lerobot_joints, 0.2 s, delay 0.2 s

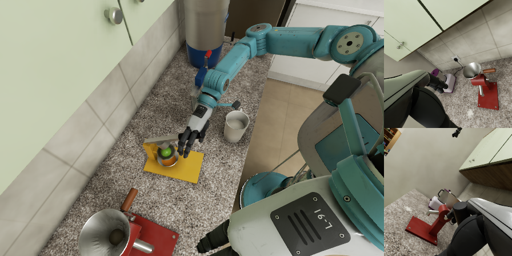R joints 32 66 -38 110 74 -27 0, 512 -253 239, 34 34 -88, 76 44 47, 90, tips 15 -6 124, 21 100 125, 4 99 125. L joints 113 5 -71 64 67 -98 55, 552 13 522, 0 0 -100, -100 0 0, 96, tips 15 12 123, 21 -106 124, 4 -106 125. Torso joints 432. Camera 618 0 796, -20 -49 -85, -92 40 -1
{"right_j1.pos": 32.1, "right_j2.pos": 65.6, "right_j3.pos": -37.6, "right_j4.pos": 109.9, "right_j5.pos": 74.4, "right_j6.pos": -27.0, "right_j7.pos": -0.1, "right_grip.pos": 94, "right_thumb_x.pos": 14.9, "right_thumb_y.pos": -5.6, "right_thumb_z.pos": 124.4, "right_index_x.pos": 20.9, "right_index_y.pos": 99.6, "right_index_z.pos": 125.3, "right_middle_x.pos": 4.1, "right_middle_y.pos": 99.3, "right_middle_z.pos": 125.2, "left_j1.pos": 113.2, "left_j2.pos": 5.0, "left_j3.pos": -71.3, "left_j4.pos": 64.0, "left_j5.pos": 67.5, "left_j6.pos": -97.6, "left_j7.pos": 54.9, "left_grip.pos": 100, "left_thumb_x.pos": 15.2, "left_thumb_y.pos": 11.9, "left_thumb_z.pos": 123.1, "left_index_x.pos": 21.2, "left_index_y.pos": -105.6, "left_index_z.pos": 124.2, "left_middle_x.pos": 4.1, "left_middle_y.pos": -106.2, "left_middle_z.pos": 125.3, "t1.pos": 432.5}

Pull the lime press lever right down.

{"right_j1.pos": 44.1, "right_j2.pos": 61.5, "right_j3.pos": -35.8, "right_j4.pos": 96.9, "right_j5.pos": 96.7, "right_j6.pos": -44.2, "right_j7.pos": -6.6, "right_grip.pos": 93, "right_thumb_x.pos": 14.9, "right_thumb_y.pos": -5.6, "right_thumb_z.pos": 124.3, "right_index_x.pos": 20.9, "right_index_y.pos": 99.5, "right_index_z.pos": 125.4, "right_middle_x.pos": 4.1, "right_middle_y.pos": 99.0, "right_middle_z.pos": 124.9, "left_j1.pos": 113.2, "left_j2.pos": 5.0, "left_j3.pos": -71.3, "left_j4.pos": 64.0, "left_j5.pos": 67.5, "left_j6.pos": -97.6, "left_j7.pos": 54.9, "left_grip.pos": 100, "left_thumb_x.pos": 15.2, "left_thumb_y.pos": 11.9, "left_thumb_z.pos": 123.1, "left_index_x.pos": 21.2, "left_index_y.pos": -105.6, "left_index_z.pos": 124.2, "left_middle_x.pos": 4.1, "left_middle_y.pos": -106.2, "left_middle_z.pos": 125.3, "t1.pos": 432.4}
